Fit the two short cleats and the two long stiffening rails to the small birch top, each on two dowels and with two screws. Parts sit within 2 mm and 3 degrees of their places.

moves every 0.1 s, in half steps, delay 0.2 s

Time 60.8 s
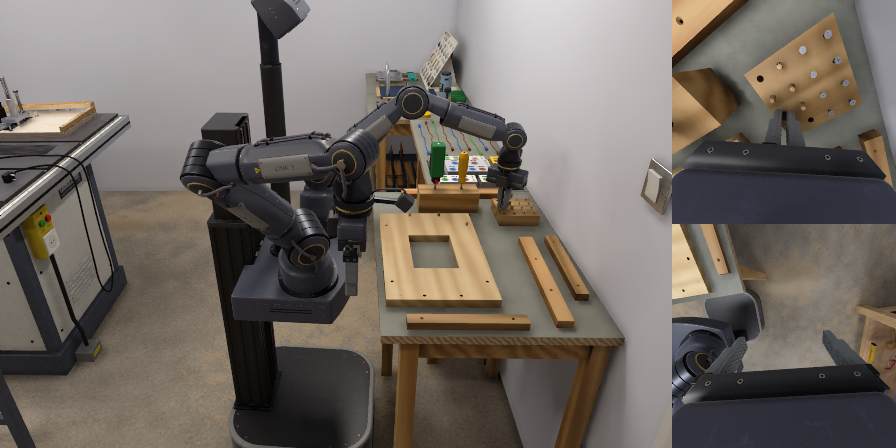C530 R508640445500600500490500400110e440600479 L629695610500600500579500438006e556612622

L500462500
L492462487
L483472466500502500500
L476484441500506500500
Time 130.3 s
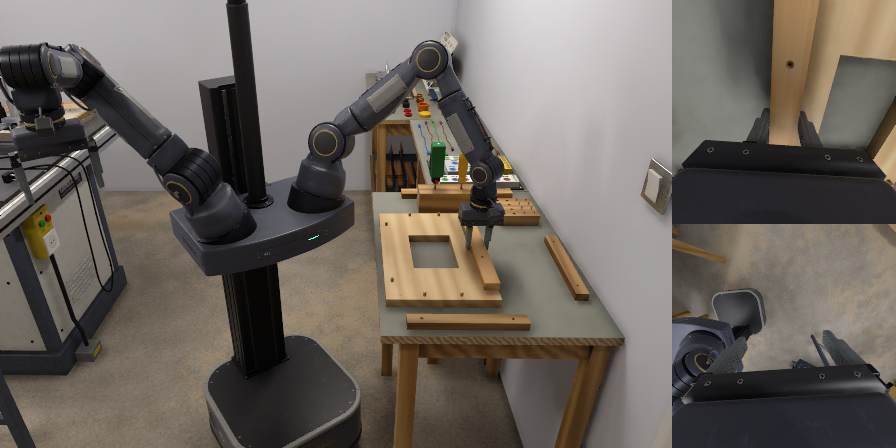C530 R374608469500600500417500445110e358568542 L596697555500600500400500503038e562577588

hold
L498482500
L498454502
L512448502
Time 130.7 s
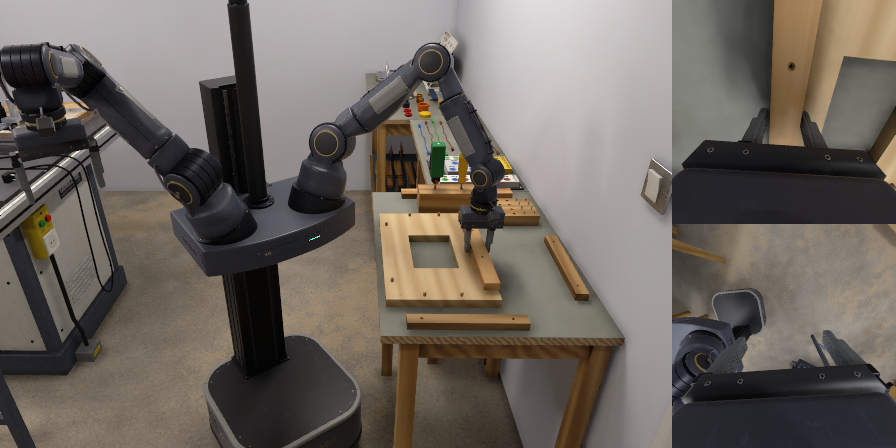C530 R375608468500600500416500445110e358568542 L597699555499600500400499503046e563578587

L538470499
L542498499
L522520501
L506528503
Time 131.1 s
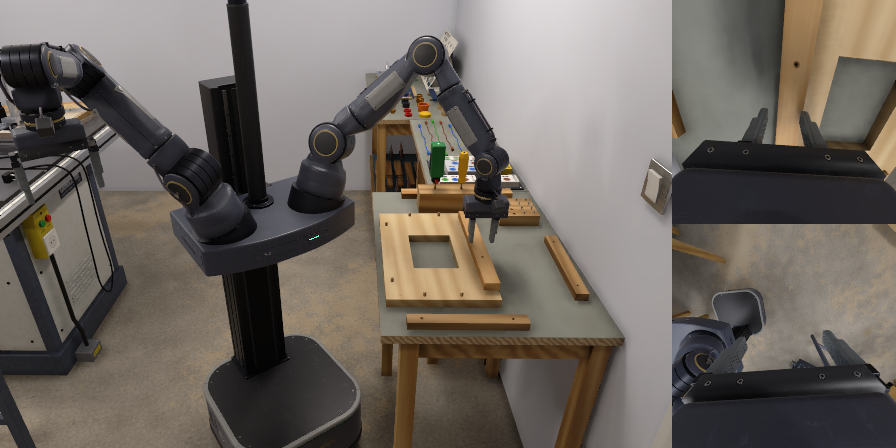C530 R375608469500600500416500445110e358568542 L600691554500600500400500503046e561575590

L498528502
L498538502e516522498
L500542502
L500542502
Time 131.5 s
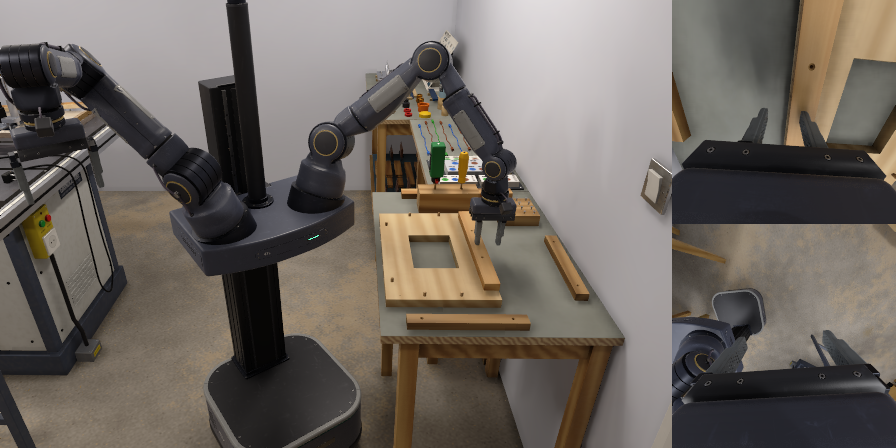C530 R374608469500600500417500445110e358568542 L603693554499600500400499503045e563578589

L502500500500500500500
hold
L504502499
hold
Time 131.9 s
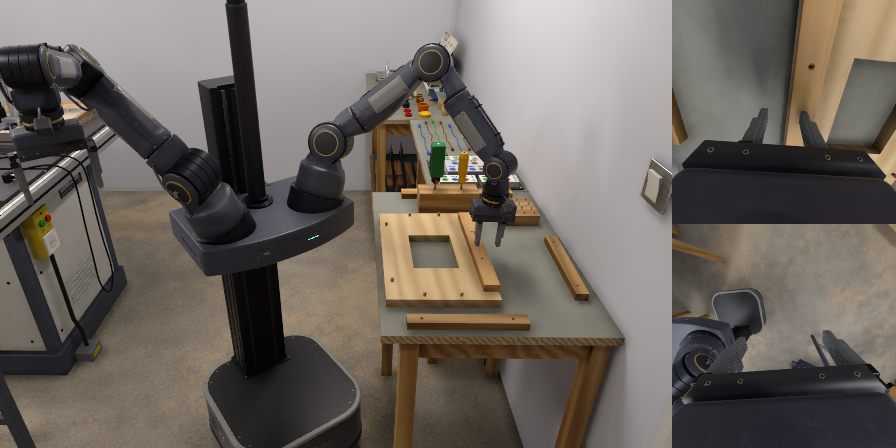C530 R374608469500600500417500445110e358568542 L603694554498600500400498503045e564579590

hold
L500484502500500498508
L498466502
L499448504500496498500
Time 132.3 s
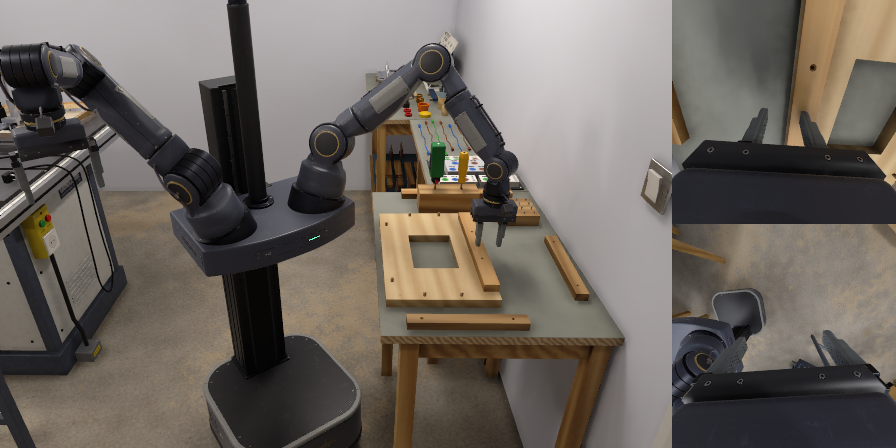C530 R375607469500600500416500445110e358568542 L604694554498600500400498503046e564579590

L502440512500490500500
L509442541500480500500
L518452574500468500500
L523472598500464500500
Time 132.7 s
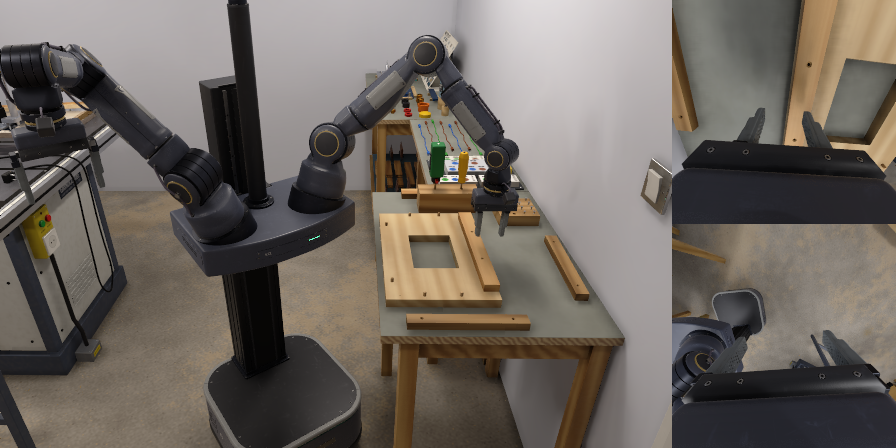C530 R375607468500600500416500445110e358568542 L604684555499600500400499499054e560573592

L526490606500464500500
L528498607500464500500
L528500609500462498500
L526500610500462498500
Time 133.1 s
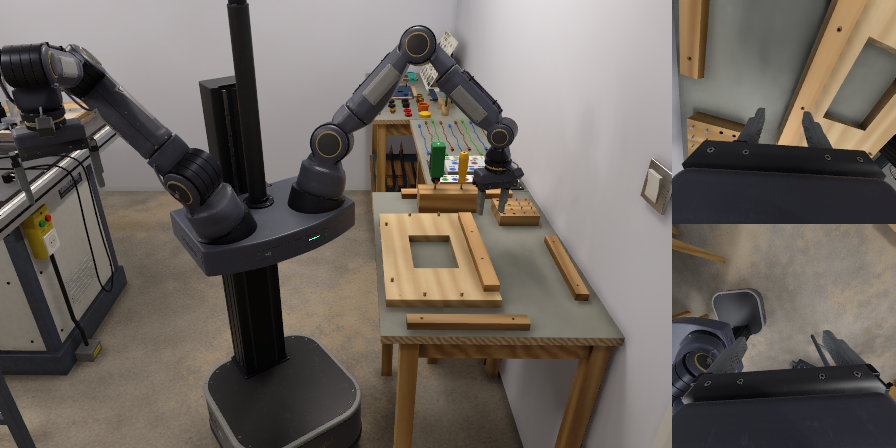C530 R375607469500600500417500445110e358568542 L608678574499600500403499475054e555569600

L526498610500462500500
L526498606500464500500
L528500607500462500500
L526500608500462500500
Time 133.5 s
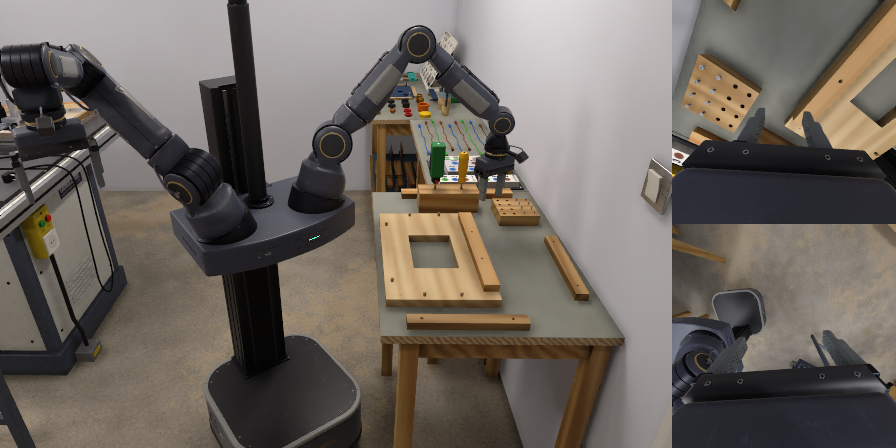C530 R375607469500600500416500445110e358568542 L614678597499600499414499449054e555570606

L526500606502464498500
L526500608502464498500
L528500605500462500500
L526500610500462500500
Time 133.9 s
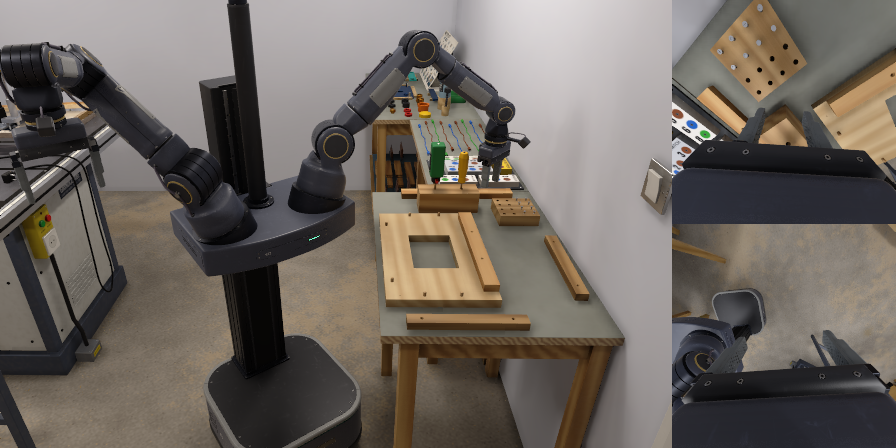C530 R375607469500600500417500445110e358568542 L620678621500600499432499427054e557574612

L520500604500464500500
L487498588502462498500
L448500569502462498500
L416502537500464498500
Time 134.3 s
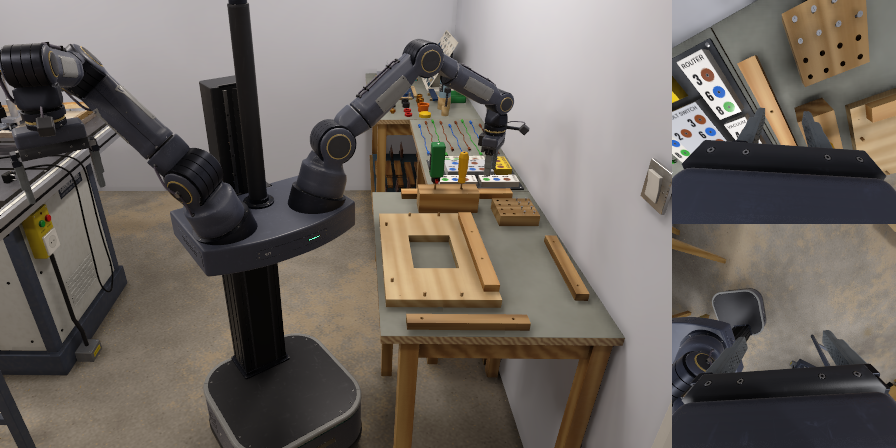C530 R375607469500600500417500445110e358568542 L626678643500600499455499411054e562582619

L399508513500464500500
L411530499500466500500
L435550496500468500500
L466554498500480500500
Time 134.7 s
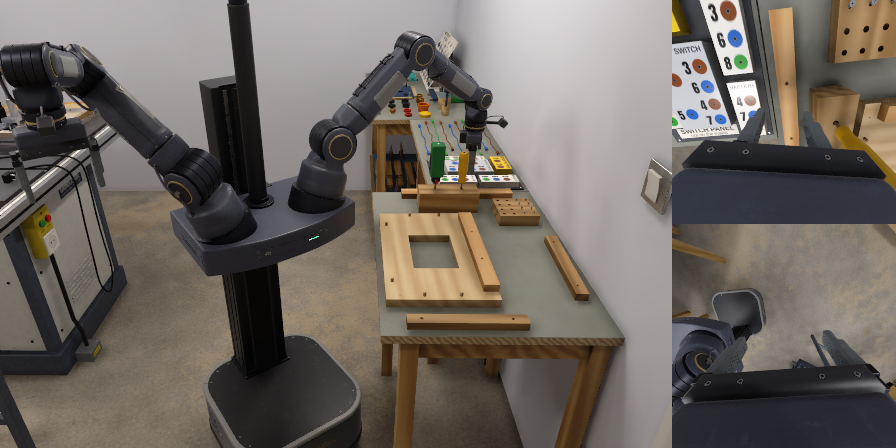C530 R375607469500600500417500445110e358568542 L610679653501600499482500402054e555575621

R500500500 L488544500
L498524500
hold
hold
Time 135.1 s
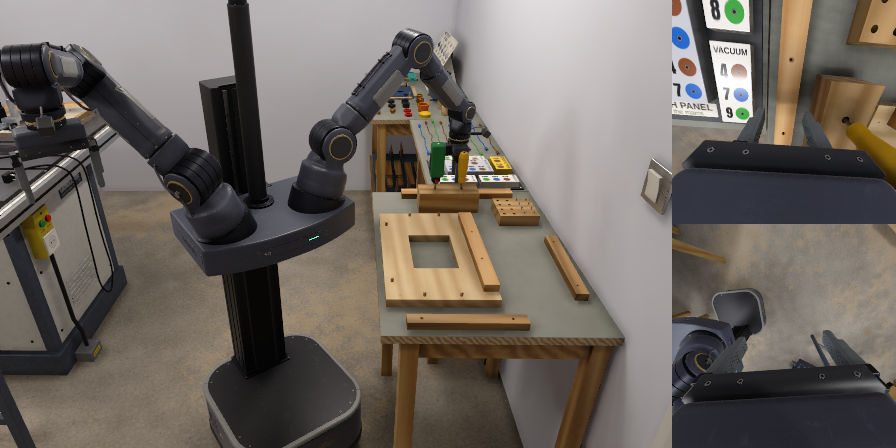C530 R375607469500600500416500445110e358568542 L601689653502600500497500400054e555575622

hold
L505516495500500502500
L509534491
L507548493502500502500
L502552498
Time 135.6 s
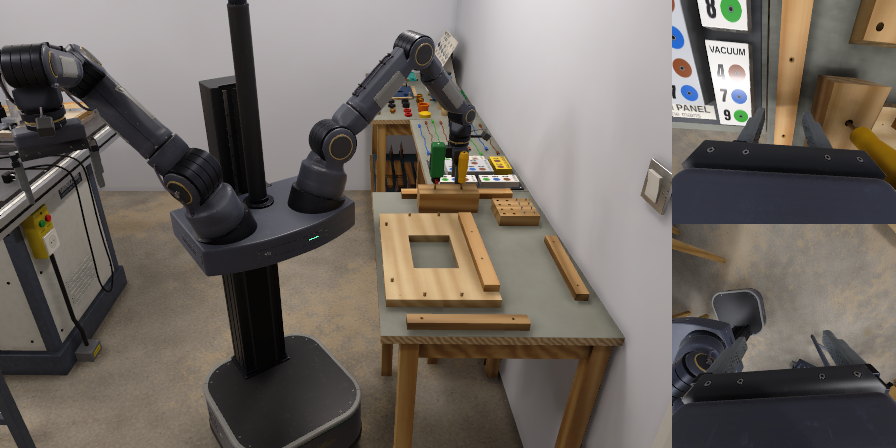C530 R375608469500600500417500445110e358568542 L602691652501600500497500400054e556577622

L498544500
L498530500
L498514500
hold
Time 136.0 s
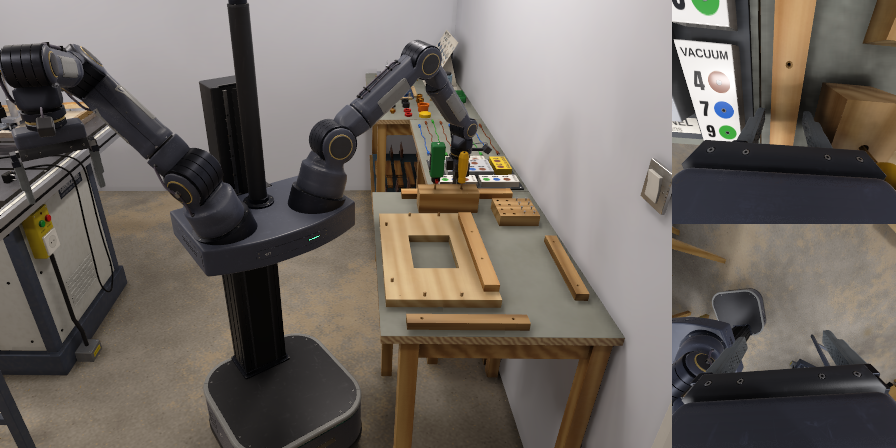C530 R375607469500600500417500445110e358568542 L603702652500600500497500400054e561583623

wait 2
L500498500500500500460
L500498500500500500460
L500500500500500500460
hold
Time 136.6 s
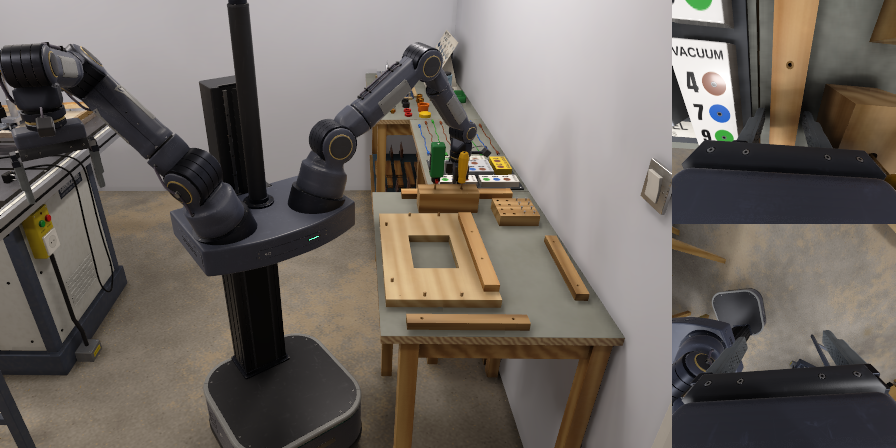C530 R375608469500600500417500445110e358568542 L602704652500600500497500400054e562585623

hold
L498498500500500500460
L498498500500500500490
L500498500500500500490
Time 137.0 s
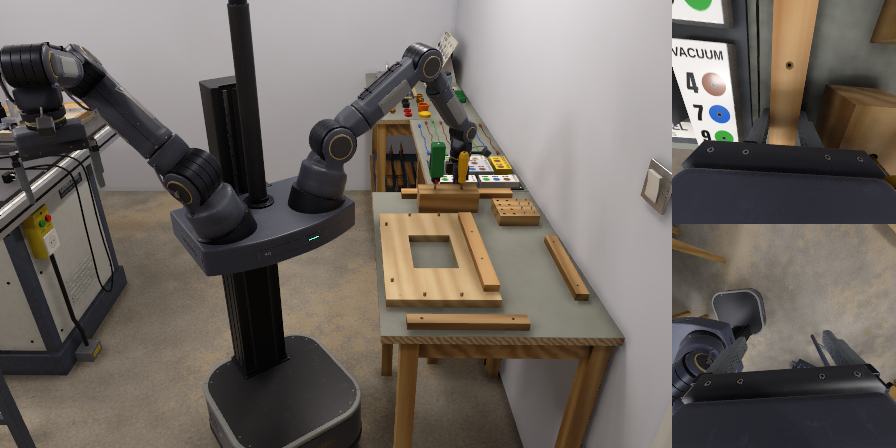C530 R375607469500600500417500445110e358568542 L602704652500600500497500400038e562585623

L500490500500500500490
L500478498
L498464498
L498450500
L498436500500502500500
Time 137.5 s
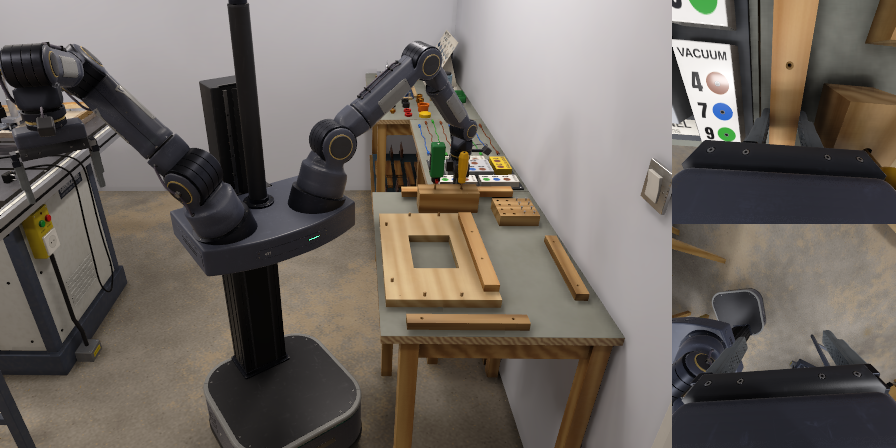C530 R375607469500600500417500445110e358568542 L603701651500600500497500400038e561584623

L498424500500504500500
L500410500500512500500
L500398500500520500500
L500390500500526500500
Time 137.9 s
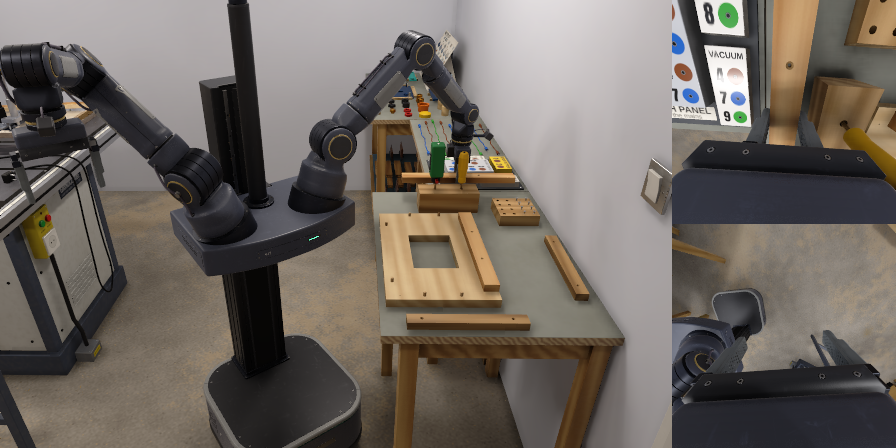C530 R375607469500600500417500445110e358568542 L602687652500600500494500400038e556576621

L498390498498526500500
L500388500500528500500
L500390500500528500500
L498392498500526500500
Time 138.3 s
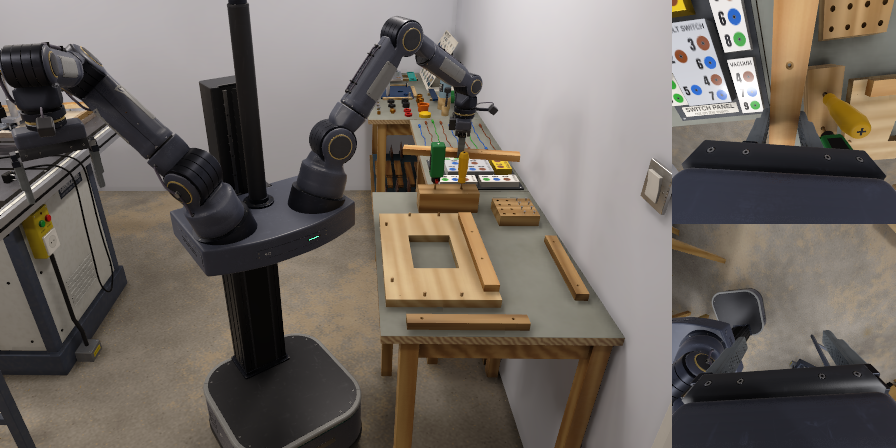C530 R375608469500600500417500445110e358568542 L603667651500600500478500402038e546566617

L496390497500526502500
L483406476500528502500
L463436446500528500500
L446464422500528500500
